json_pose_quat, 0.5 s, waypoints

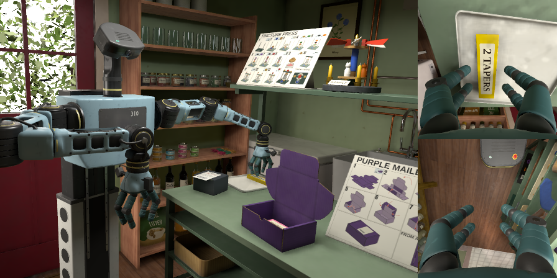R 374 -152 131, 0 0 -100, 0 100 0, 45, tips 18 -31 132, 19 31 131, -19 31 131, -19 -31 131. L 240 738 54, 0 0 -100, -26 -97 0, 55, tips 19 36 131, 19 -35 131, -19 -36 131, -19 36 131. Base. Camera 1052 -709 518, -61 77 -18, 78 63 4
{"right": {"position": [0.374, -0.152, 0.131], "rotation": [0.001, 0.002, 1.000, -0.002], "gripper": 0.045, "thumb": [0.018, -0.031, 0.132], "index": [0.019, 0.031, 0.131], "middle": [-0.019, 0.031, 0.131], "ring": [-0.019, -0.031, 0.131]}, "left": {"position": [0.240, 0.738, 0.054], "rotation": [0.000, 0.991, -0.131, -0.001], "gripper": 0.055, "thumb": [0.019, 0.036, 0.131], "index": [0.019, -0.035, 0.131], "middle": [-0.019, -0.036, 0.131], "ring": [-0.019, 0.036, 0.131]}, "base": [0.000, 0.000, 0.000]}

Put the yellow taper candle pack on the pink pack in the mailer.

{"right": {"rotation": [0.001, 0.002, 1.000, -0.001], "middle": [-0.019, 0.030, 0.131], "ring": [-0.019, -0.030, 0.131]}, "left": {"position": [0.241, 0.740, 0.021], "rotation": [0.001, 0.991, -0.136, -0.001], "index": [0.019, -0.036, 0.131], "middle": [-0.019, -0.035, 0.131]}}
